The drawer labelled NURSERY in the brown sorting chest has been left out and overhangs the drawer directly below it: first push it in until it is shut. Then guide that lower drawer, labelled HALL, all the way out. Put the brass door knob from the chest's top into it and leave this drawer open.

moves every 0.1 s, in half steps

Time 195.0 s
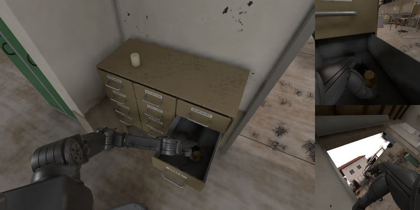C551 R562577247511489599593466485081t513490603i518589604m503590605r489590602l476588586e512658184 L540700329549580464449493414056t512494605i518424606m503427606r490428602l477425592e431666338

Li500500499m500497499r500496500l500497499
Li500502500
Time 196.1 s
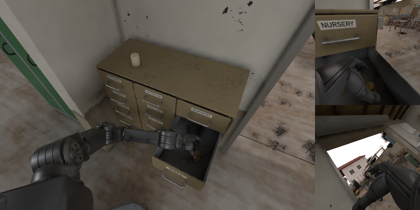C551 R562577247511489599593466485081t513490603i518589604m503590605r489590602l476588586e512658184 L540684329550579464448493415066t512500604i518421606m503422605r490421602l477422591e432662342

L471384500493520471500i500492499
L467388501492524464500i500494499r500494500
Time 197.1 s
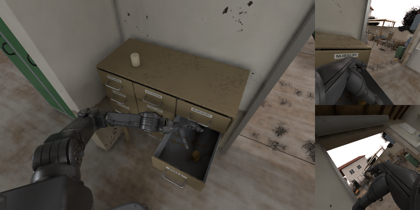C551 R562577247511489599593466485081t513490603i518589604m503590605r489590602l476588586e512658184 L531654329562558447432507427081t513511603i518411604m503410605r489410602l477414587e417650353

hold
hold
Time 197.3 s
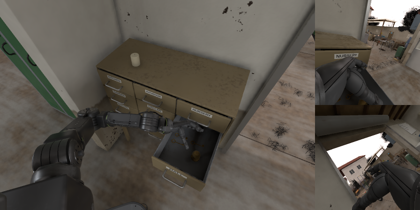C551 R562577247511489599593466485081t513490603i518589604m503590605r489590602l476588586e512658184 L531654329563557447432507427081t513511603i518411604m503410605r489410602l477414587e416650353

hold
hold
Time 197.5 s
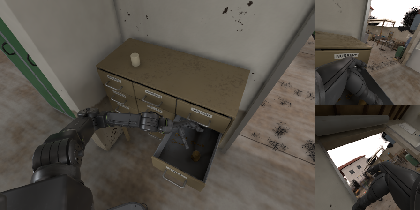C551 R562577247511489599593466485081t513490603i518589604m503590605r489590602l476588586e512658184 L531654329563557447432507427081t513511603i518411604m503410605r489410602l477413586e416650353

hold
hold
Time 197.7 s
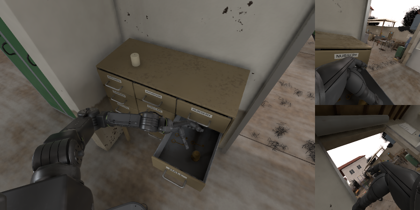C551 R562577247511489599593466485081t513490603i518589604m503590605r489590602l476588586e512658184 L531654329563557447432507427081t513511603i518411604m503410605r489410602l477413586e416650353

hold
hold
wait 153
done
